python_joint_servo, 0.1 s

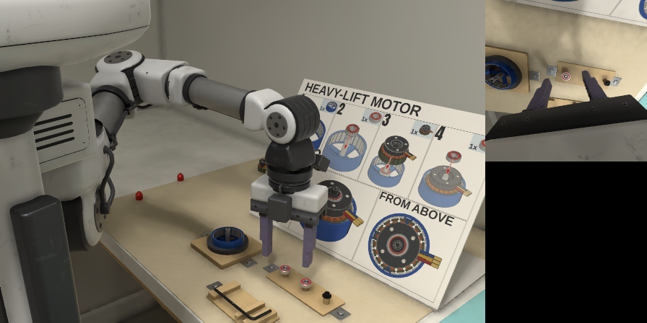R joints -40 105 81 135 74 86 76, 528 -168 908, 0 0 -100, 15 -99 0, 60. Torso joints 571. Base. Camera -76 -526 1332, 75 56 -36, 59 -80 0
arm.servo_j([-0.690, 1.826, 1.419, 2.350, 1.285, 1.495, 1.326])
arm.gripper.move(0.060)
torso.move(0.571)
base.move(0.000, 0.000, 0.000)

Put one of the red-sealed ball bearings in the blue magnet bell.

arm.servo_j([-0.688, 1.808, 1.465, 2.368, 1.331, 1.471, 1.314])
arm.gripper.move(0.030)
